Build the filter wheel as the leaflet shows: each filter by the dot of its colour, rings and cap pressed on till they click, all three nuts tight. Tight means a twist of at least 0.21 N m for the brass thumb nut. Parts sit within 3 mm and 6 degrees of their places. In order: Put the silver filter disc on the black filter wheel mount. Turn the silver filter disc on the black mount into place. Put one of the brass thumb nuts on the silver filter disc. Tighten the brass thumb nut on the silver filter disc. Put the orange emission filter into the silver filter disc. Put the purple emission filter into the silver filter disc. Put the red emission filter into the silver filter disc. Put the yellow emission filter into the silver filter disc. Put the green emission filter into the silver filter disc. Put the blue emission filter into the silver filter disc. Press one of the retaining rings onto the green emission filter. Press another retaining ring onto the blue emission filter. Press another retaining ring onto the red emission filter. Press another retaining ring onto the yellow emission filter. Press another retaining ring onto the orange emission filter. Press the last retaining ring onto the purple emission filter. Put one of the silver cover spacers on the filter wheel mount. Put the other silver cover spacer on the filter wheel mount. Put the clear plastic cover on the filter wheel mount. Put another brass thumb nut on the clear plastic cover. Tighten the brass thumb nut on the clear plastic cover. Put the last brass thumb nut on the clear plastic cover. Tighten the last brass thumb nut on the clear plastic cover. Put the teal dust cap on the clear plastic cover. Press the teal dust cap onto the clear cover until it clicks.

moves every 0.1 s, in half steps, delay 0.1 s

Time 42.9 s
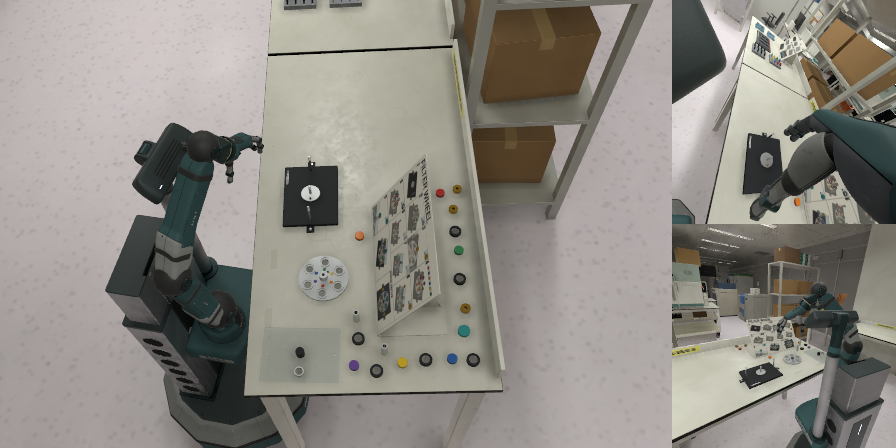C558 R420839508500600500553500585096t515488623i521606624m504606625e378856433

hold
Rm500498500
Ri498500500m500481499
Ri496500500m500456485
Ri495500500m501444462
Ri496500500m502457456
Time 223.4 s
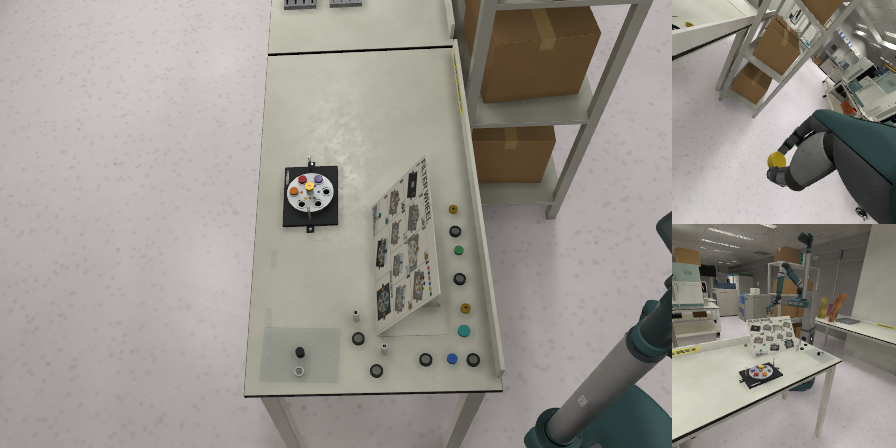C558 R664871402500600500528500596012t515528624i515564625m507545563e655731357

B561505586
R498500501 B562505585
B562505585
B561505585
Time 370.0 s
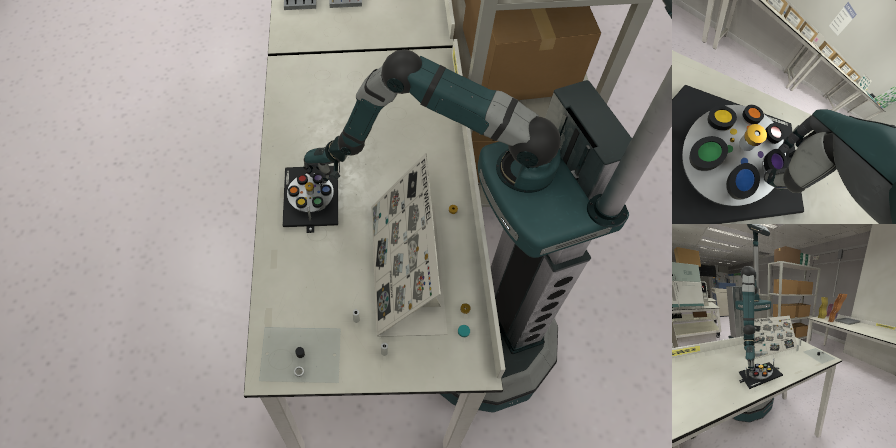C558 R464904542498600496412500548019t516523625i515568625m506545562e524771519

R502508499
R500508500
R500506500
R500502500
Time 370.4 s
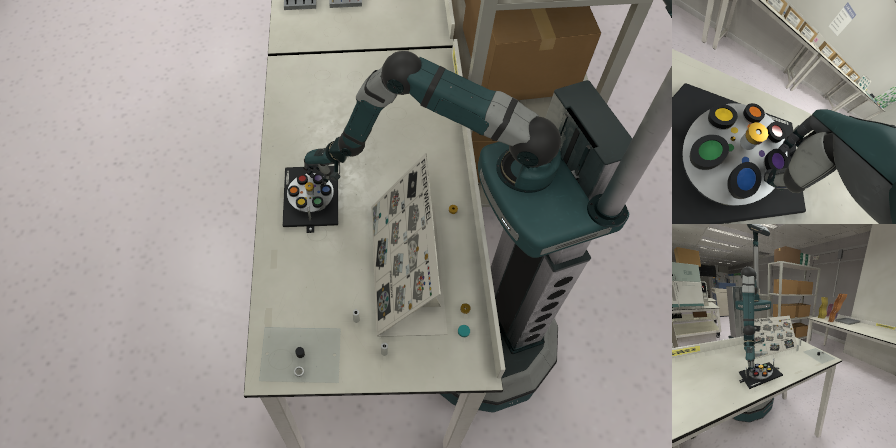C558 R464905542498600496412500548019t516523625i516567625m506545562e524772519

R500500500
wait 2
Rt500505499i500496499
Rt499500500i500499500
Rt500498500i500502500
Rt500496500i500504500
hold
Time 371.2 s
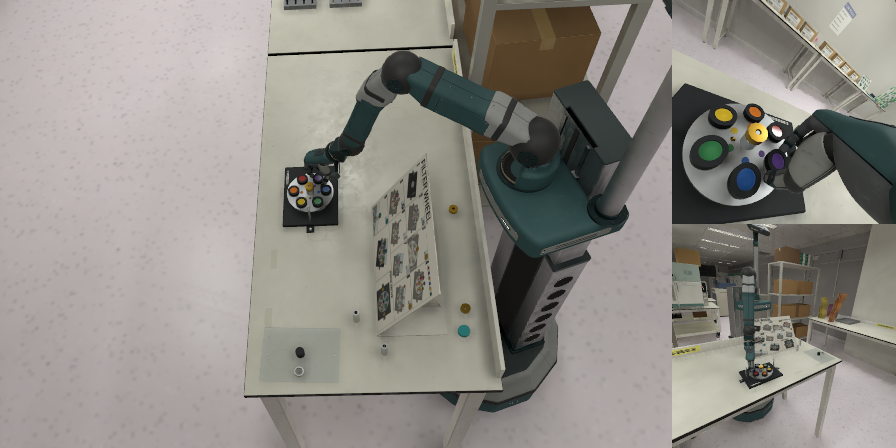C558 R464905542498600496412500548021t516522625i515569625m506545562e524772519

hold
Ri500502500m500499505
Rt499500499m500498507
Rm500499508
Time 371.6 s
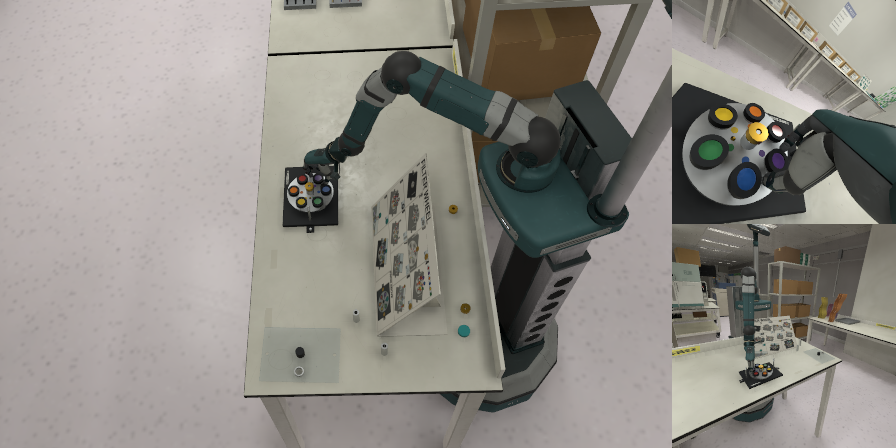C558 R464905542498600496412500548025t516519625i515573625m506544566e524772519

Rt499501500m500499507
Ri500501500m500500505
Rm500500502
Rm500500502
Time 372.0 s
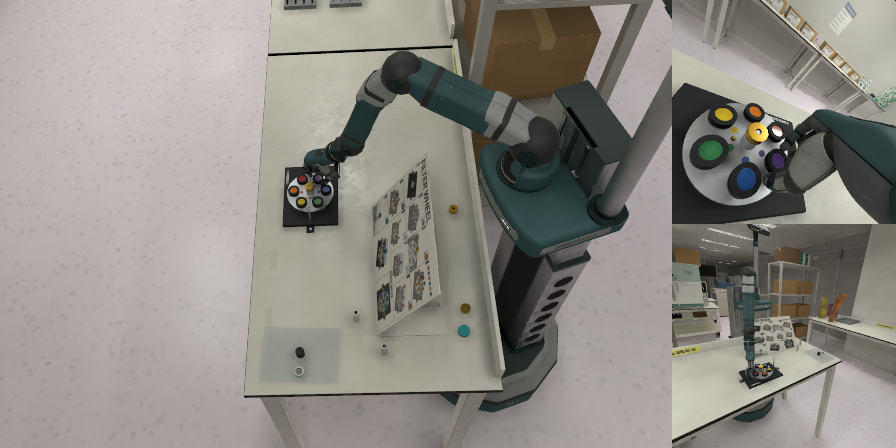C558 R464905542498600496412500548024t515519624i515574625m506543573e524772519

R502476495500498500500m500500501
R504436486
R509420463500496500500i500499500
R520440432498492501500
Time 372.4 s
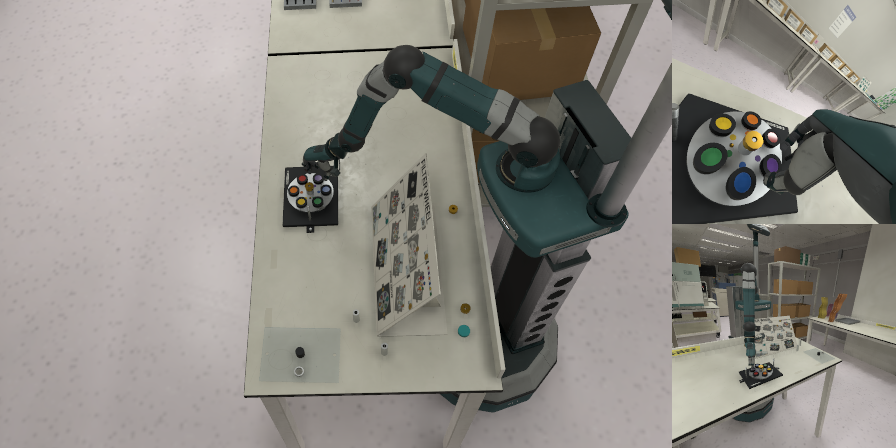C558 R464897540497600496412500547024t515520625i515574625m506543574e525766518

R526470409498488501500t500504499i500498500
R525490395497486499500t500501500i500499500
R526500393496484500500t500503500i500498500
R527502390496484500500t500499500i500500501
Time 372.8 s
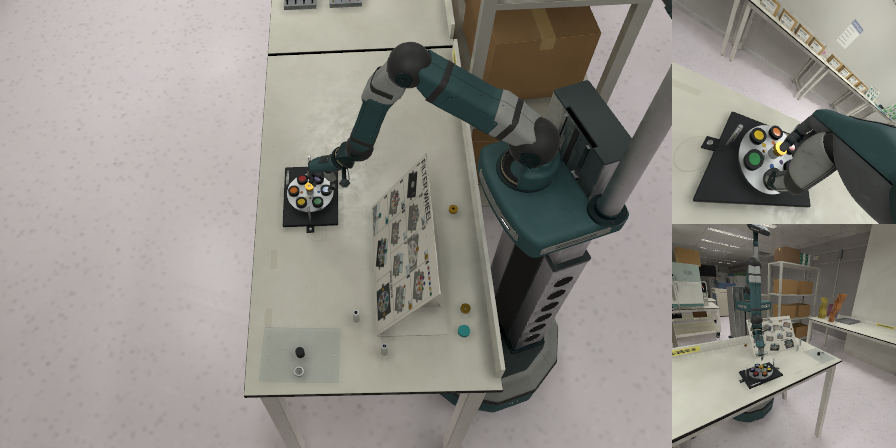C558 R469891521497600494408500539022t515522624i515573625m506543574e527756509

R527502390496484502500t500502500i500498500
R527502390496482502500t500499500i499500500
R527502390496482500500i500499500
R527502390496480500500t500499500
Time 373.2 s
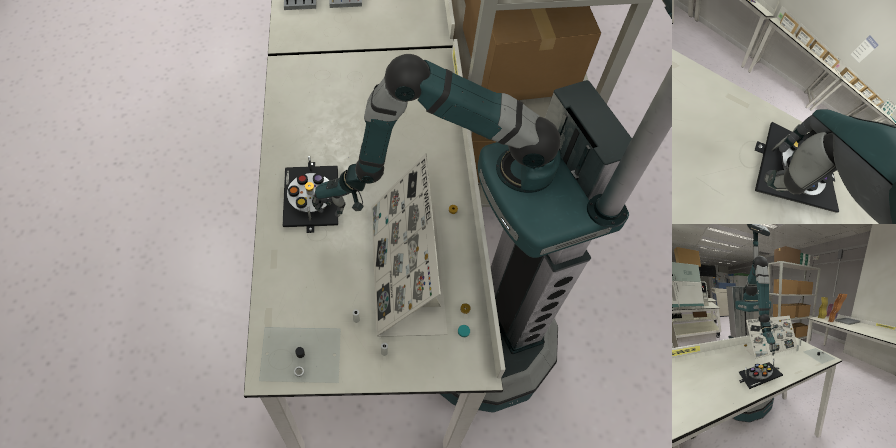C558 R475891499497600492404499527021t515522624i515572625m506543574e525754497

R527502390496480500500
R526502388496478500500
R528502389496478500500t500501500
R528502389496478500500
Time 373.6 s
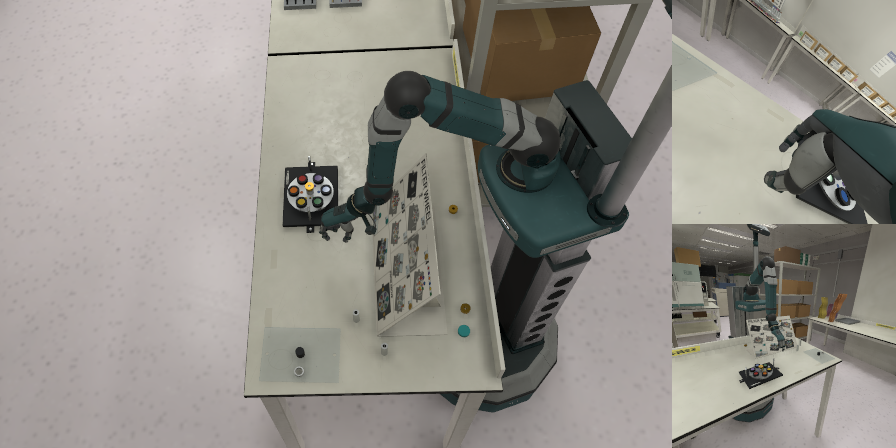C558 R480892476498599489401499512021t515521624i515572626m506543574e524753484

R528502389496478500500i500499500
R527502390496478500500
R528502387496478500500t500501500
R528502387496478497500
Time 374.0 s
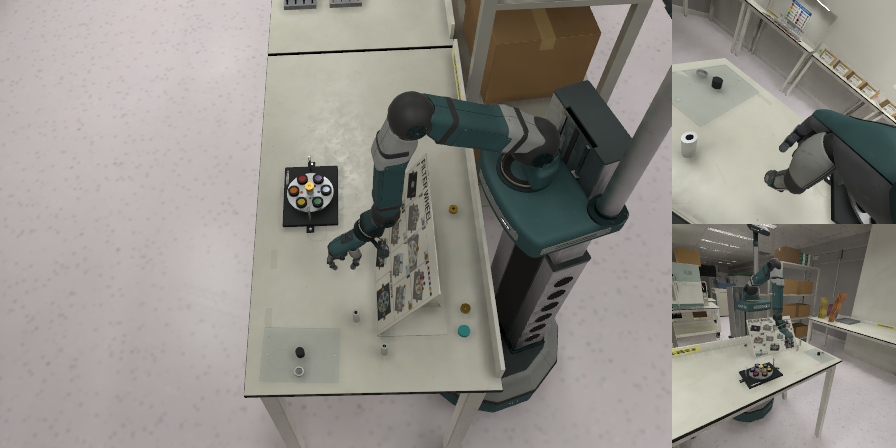C558 R485892454500599487400499496020t515522624i515572626m506543574e525753470

R528500389496478497500i500499500
R529500391496478500500
R524502414496482500500
R514502454
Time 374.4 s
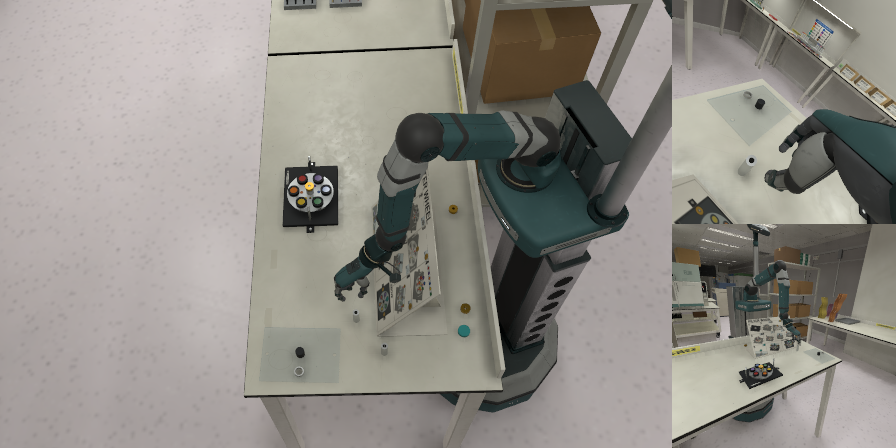C558 R490892432503599485402500480019t515523624i515571626m506543574e529754456

hold
hold
hold
hold
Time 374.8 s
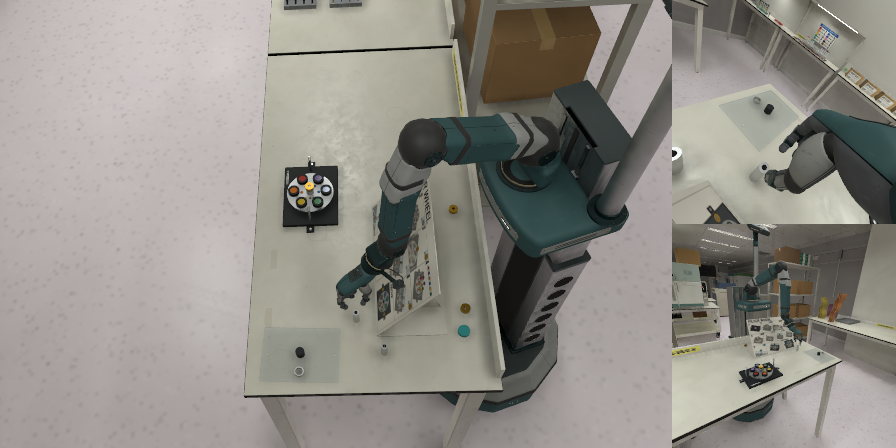C558 R491893429503599484402500478019t515523624i515571626m506543574e530754453

hold
hold
hold
hold
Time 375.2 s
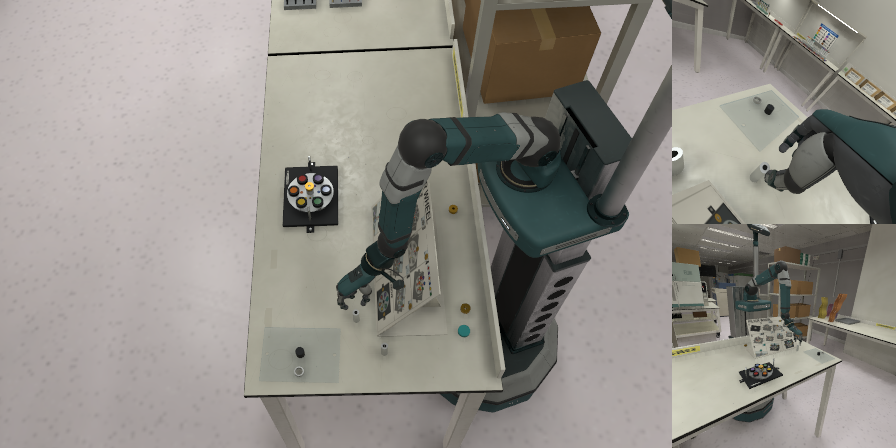C558 R491893429503599484402500478019t515523624i516571626m506543574e530754453

R502524495500498500500
R504546491
R502548492500498500500
R500534496
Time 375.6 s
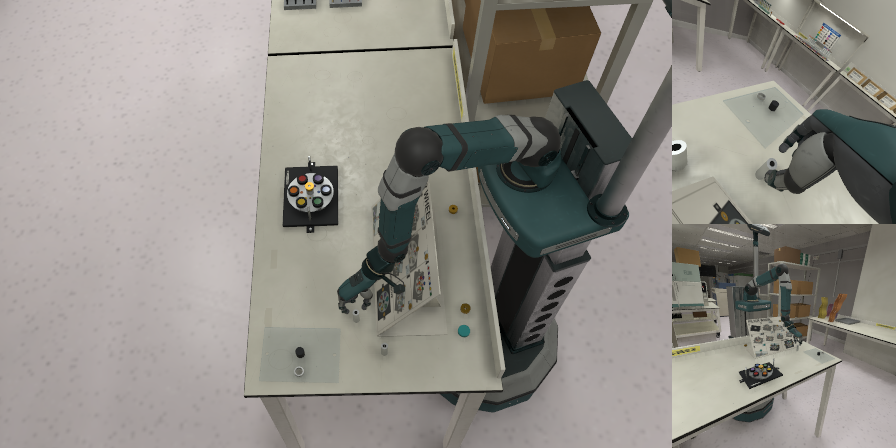C558 R492899427504599484403500477019t515523624i516571626m506543574e528759451

R500524500
R501518502
hold
R500504500
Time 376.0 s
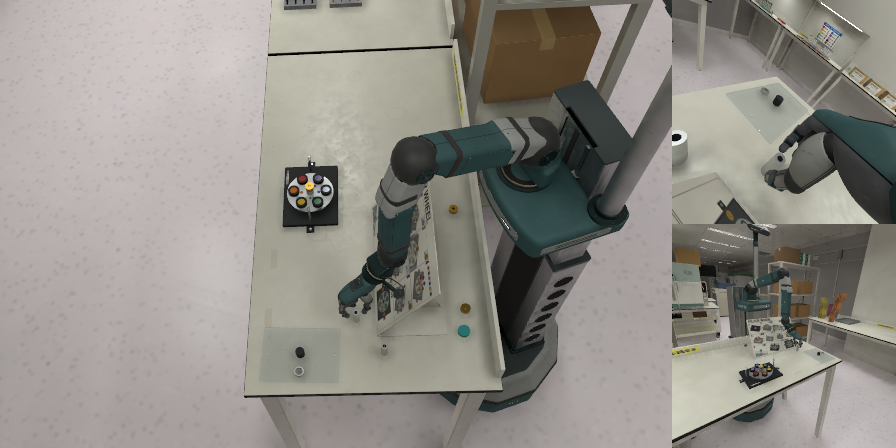C558 R492904427504599484403500477019t515523624i516571626m506543574e526764450

hold
Rt500505500i500494500
hold
Ri500494500
Rt500504500i500494500
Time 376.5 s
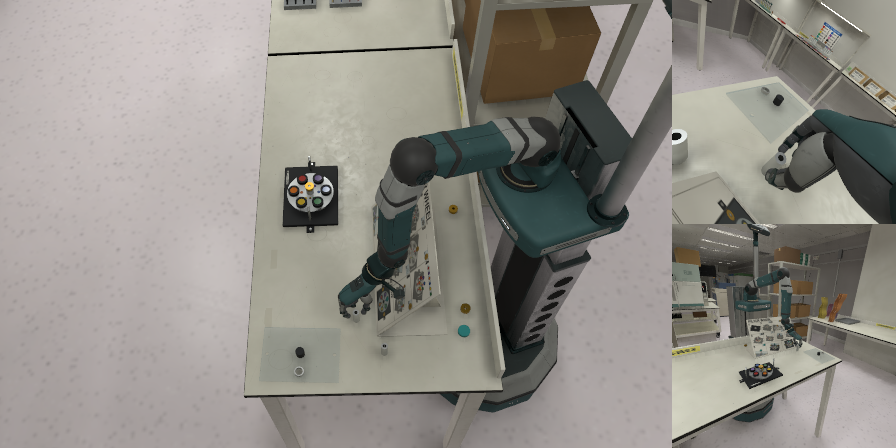C558 R492904427503599484403500477014t515526624i516567626m506543574e526765450

Rt500504500i500494500
Rt499504500i500493500
Rt500504500i501493500
Rt499500500i500497499
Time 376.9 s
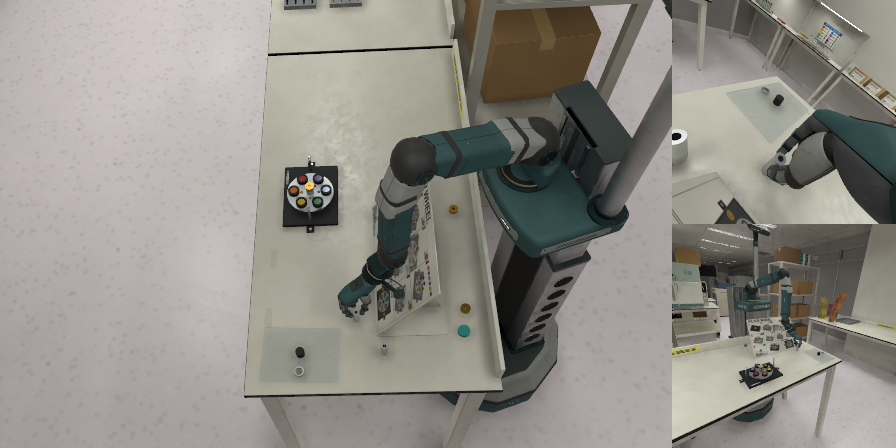C558 R492904427503599484403500477006t515530625i516560626m506543574e526765450

Rt501504499i501495498
Rt501509497i501491496m500500497
Rt502512496i502490496
Rt501511497m500500497
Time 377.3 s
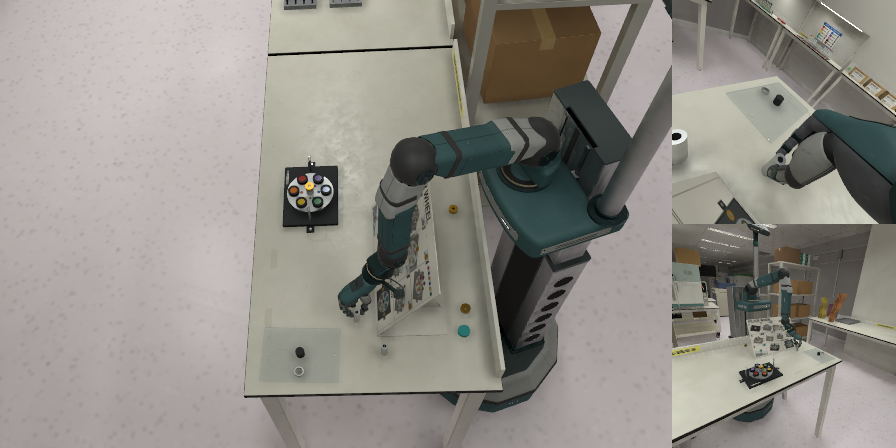C558 R492904427503599484403500477005t515530624i516558625m506543574e526765450

Rt501511497i502490497m500500497
Rm500500497
Rm500500497
hold
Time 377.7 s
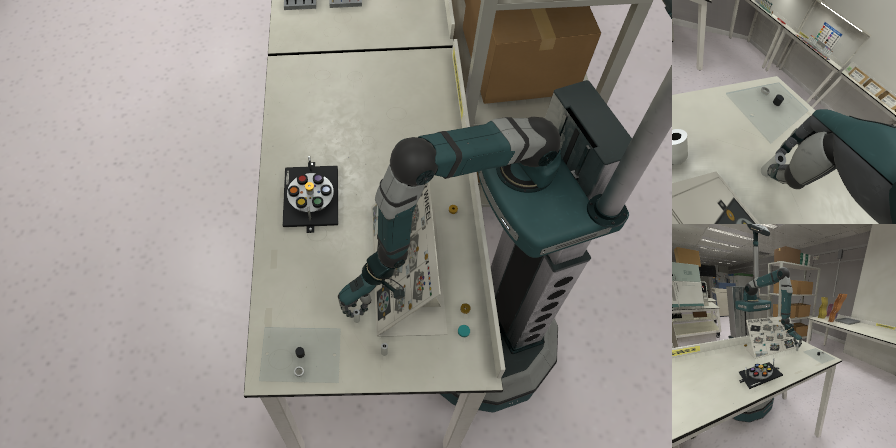C558 R492904427503599484403500477005t516531624i516558626m506544570e526765450

Rm500500497
R497480511500502500500
R492446527500506500500
R486430553500514500500m500500497
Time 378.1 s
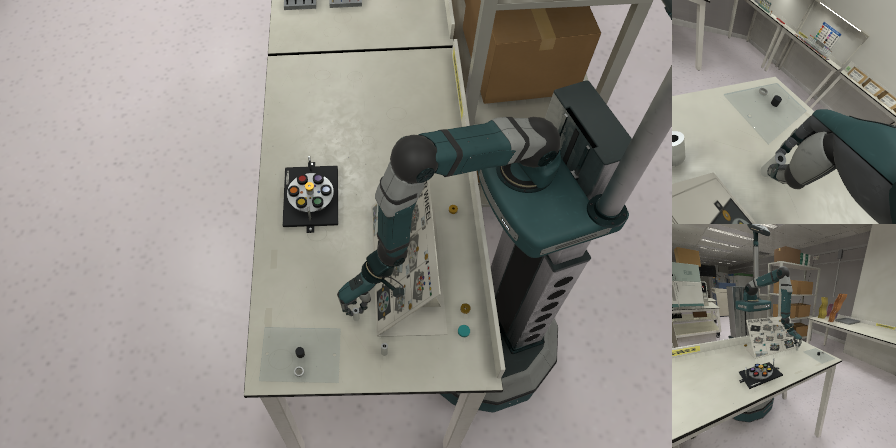C558 R491901429503599484402500478005t516531624i516558626m506544566e526763451

R479442582500520500500
R474458598500524500500
R470464605502526499500m500501498
R470464605502526499500
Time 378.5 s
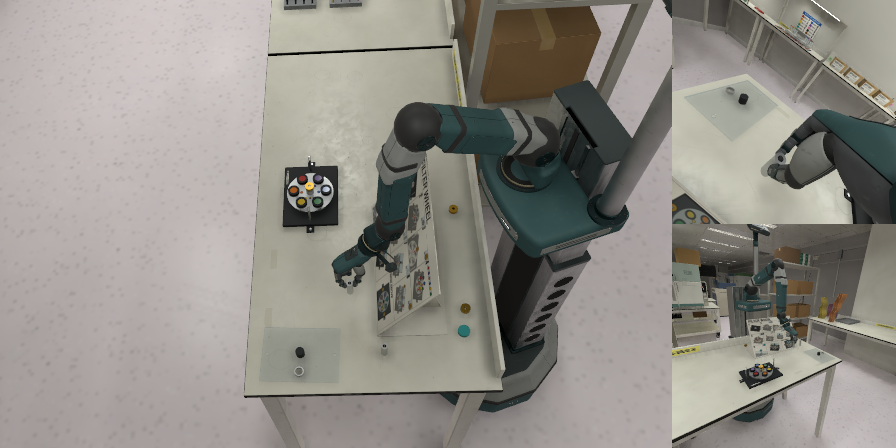C558 R487889445501599483400499493005t516531624i516558626m506544564e528752462

R471462607500526500500
R470464608500526500500
R470468608502526499500
R469474610502526499500
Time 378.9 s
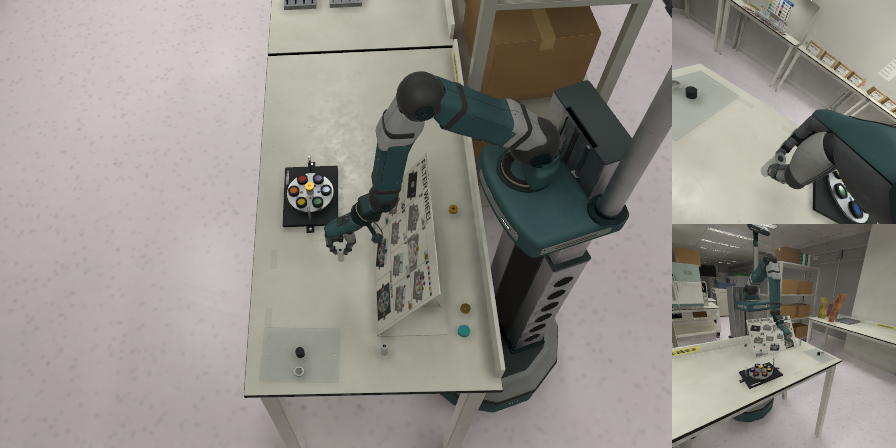C558 R481882467498599484401500512005t516531624i516558626m506545562e530745476

R470476612500526500500
R470480612500526500500
R470484612500524500500
R470488612503524501500
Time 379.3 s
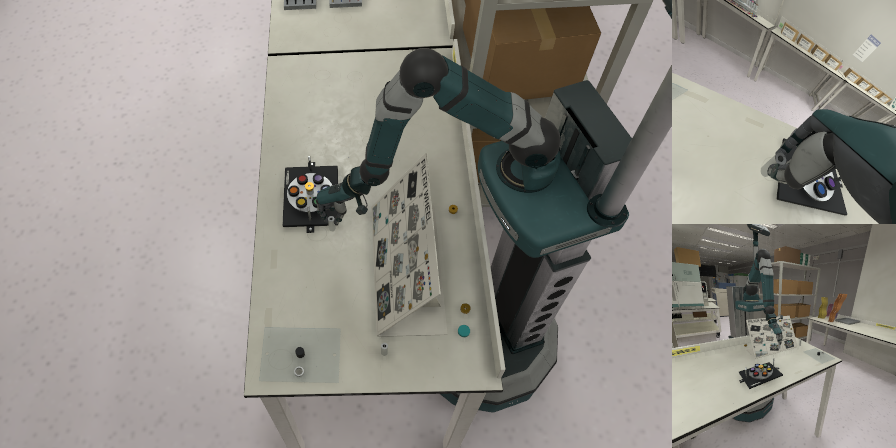C558 R475877489495599484405500530005t516531624i516558626m506545562e532742488

R471492614503522501500
R471498614502522499500
R471500614500522500500
R471504614500520500500
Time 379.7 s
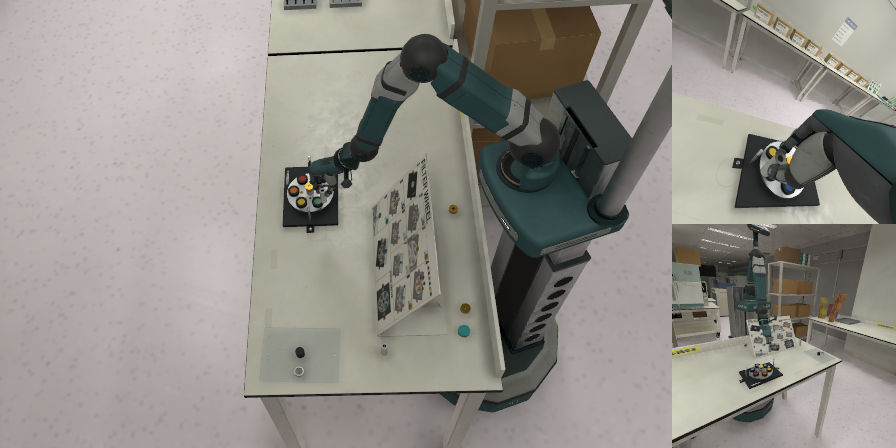C558 R468876515493599485412500547005t516531624i516558626m506545562e533743502

R471508614501520502500
R470510612501518502500
R472512611500518500500
R472512611500516500500
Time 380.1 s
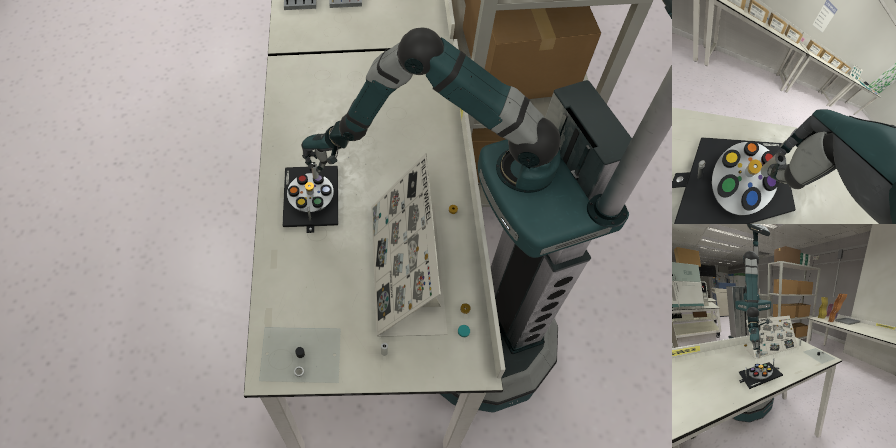C558 R462878537491599486419501559005t516531624i516558626m506545562e532750513

R472512611501516502500
R480508588501512502500
R493504545
Rt502511497
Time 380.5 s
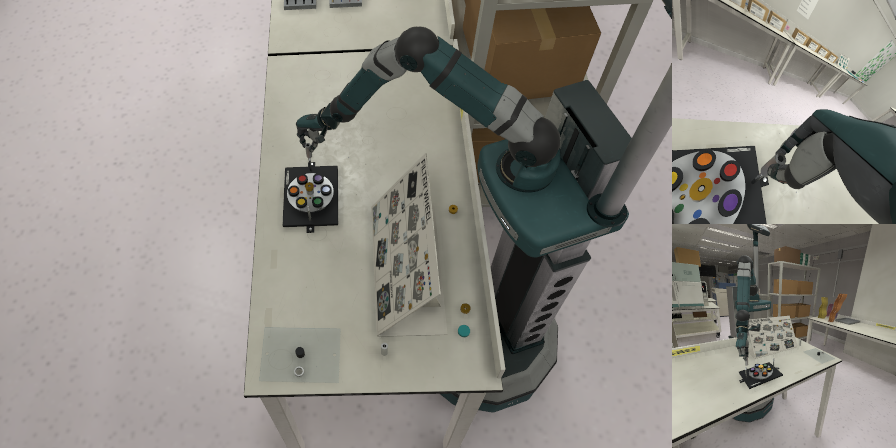C558 R458880555490599487425500566005t516531624i516558626m506545562e532756521

hold
hold
R499500503500500500500
hold
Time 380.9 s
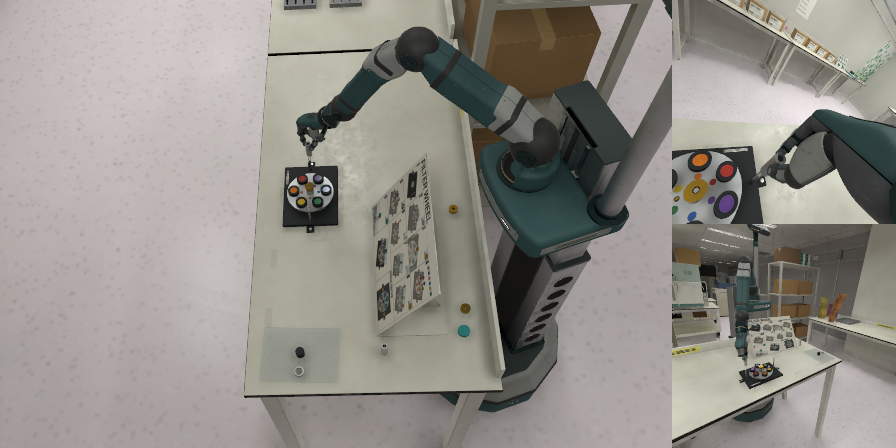C558 R458880555489599488425500566005t516532624i516558626m506545562e532756521

hold
hold
hold
R499504498
R498510496
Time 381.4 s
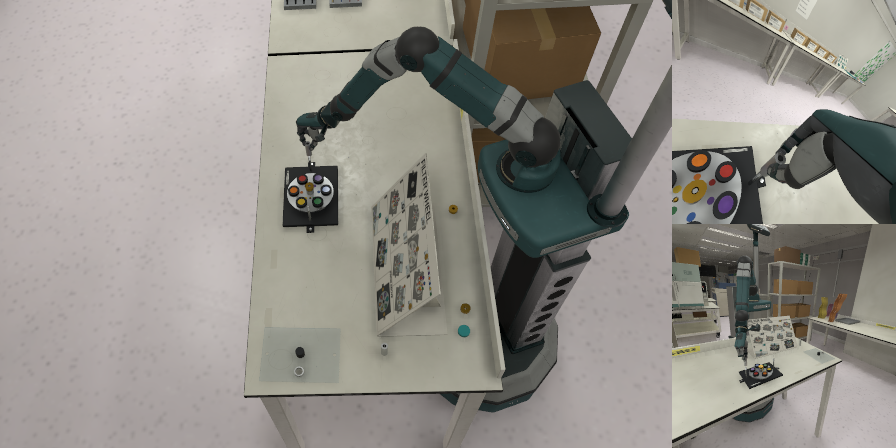C558 R458880555489599488425500566005t516532624i516558626m506545562e532756521

R498512496
R499510498
R499506498500498500500
R498504496
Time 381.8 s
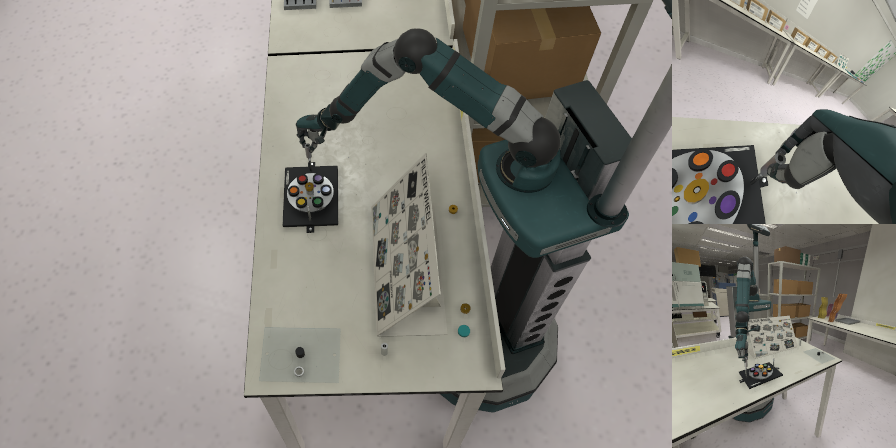C558 R458882554489599488424500566005t516532624i516558626m506545562e531758521

R501502497
R504500500500500500500
R505500504
R501500506
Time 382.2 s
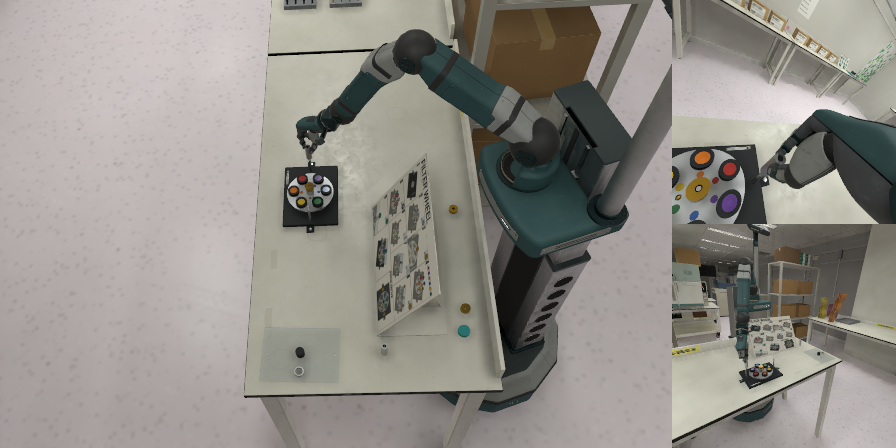C558 R458883554490599488424500565005t516532624i516558626m506545562e531758521

R496502505
R495502498
R497502495
R502502495
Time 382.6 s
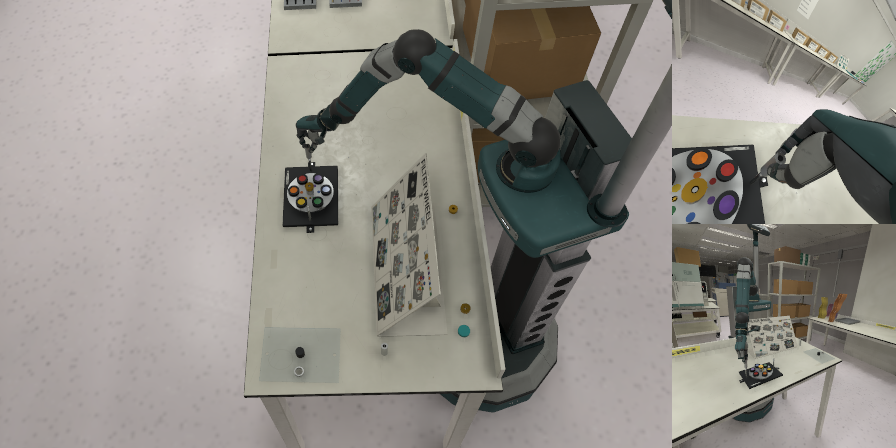C558 R457883555490599488424500565005t516532624i516558626m506545562e531759521

R504504498
R503506501
hold
hold
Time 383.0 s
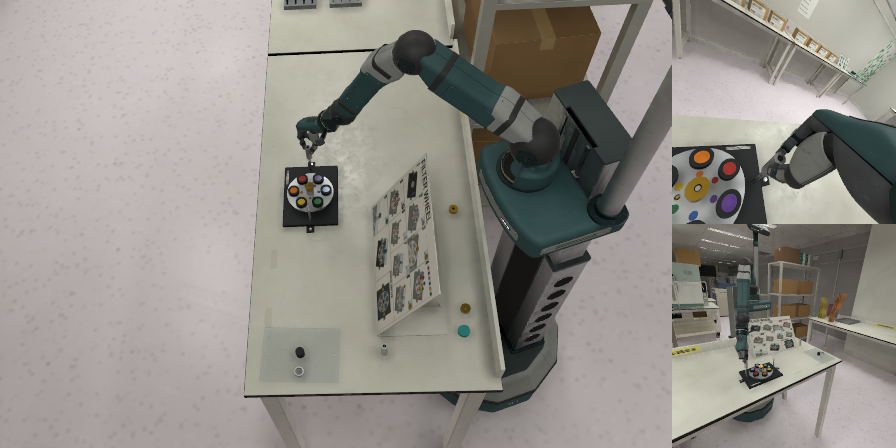C558 R458884554490599488424500565005t516532624i516558626m506545562e530759521

R500500500
hold
hold
R500506500
R500514500
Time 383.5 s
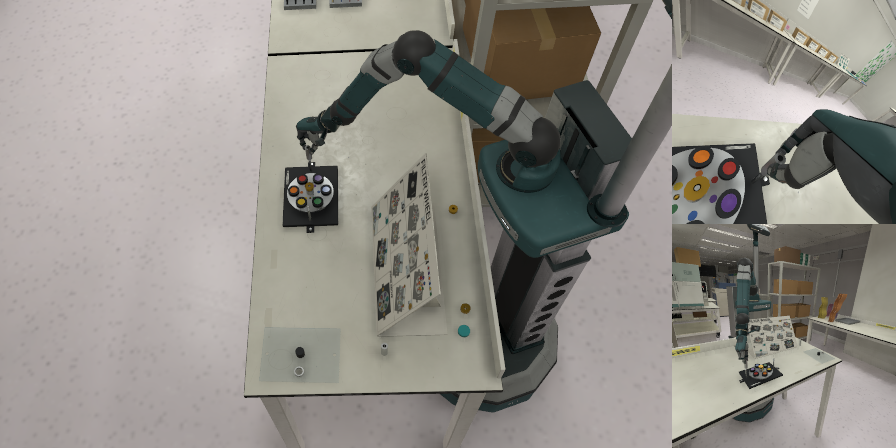C558 R458884554490599488424500565005t516532624i516558626m506545562e530759521

R499514498
R498508496
R502502499
R504500500
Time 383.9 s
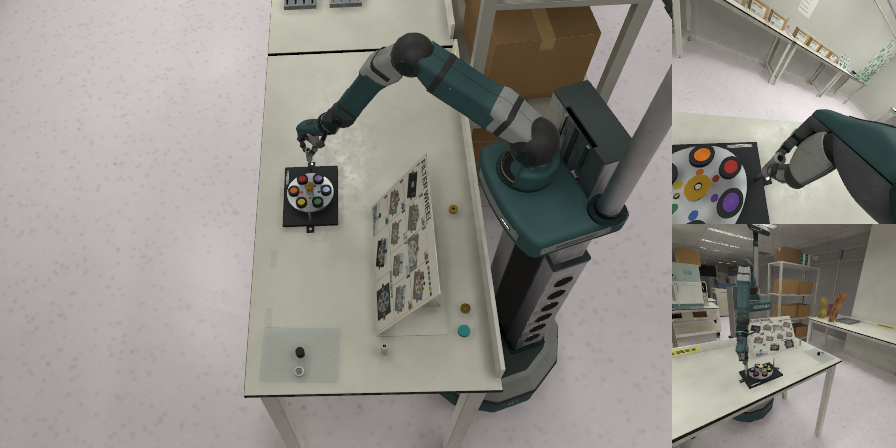C558 R457886554490599488424500565005t516532624i516558626m506545562e530761521

R504502503
R500502504
R497502504
R496502500
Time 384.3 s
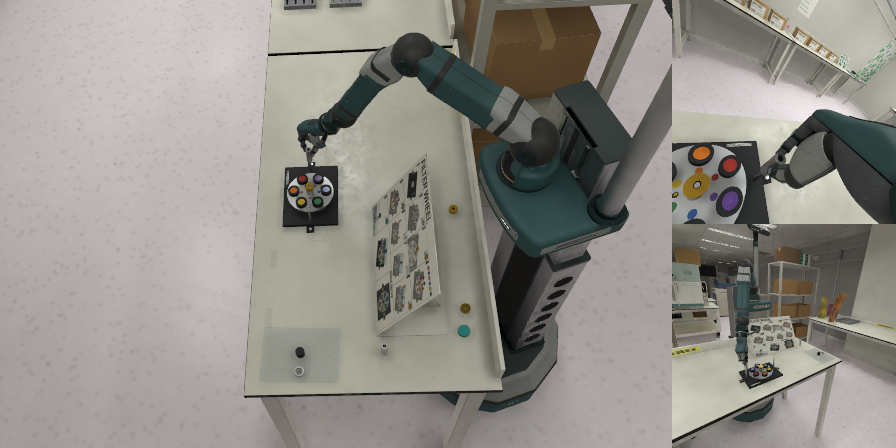C558 R458887555490599488424500565005t516532624i516558626m506545562e530761522

R499504498
R501506497
R502506499
hold
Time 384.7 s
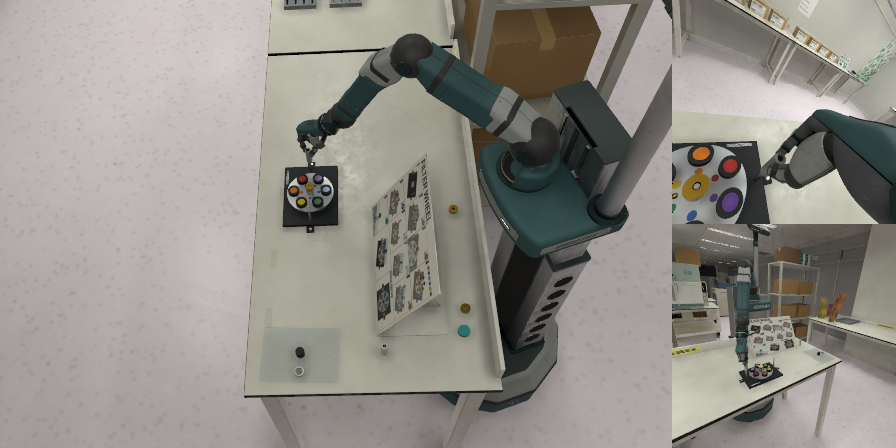C558 R458888554490599488424500565005t516532624i516558626m506545562e529762522

hold
hold
R502514499
R502530499
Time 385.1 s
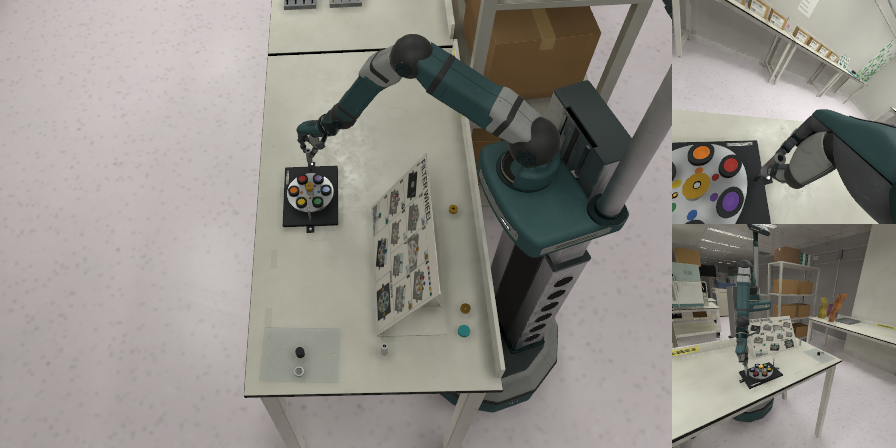C558 R458888554490599488424500565005t516532624i516558626m506545562e529762522

R500542500
R500544500
R500538500
R500528500
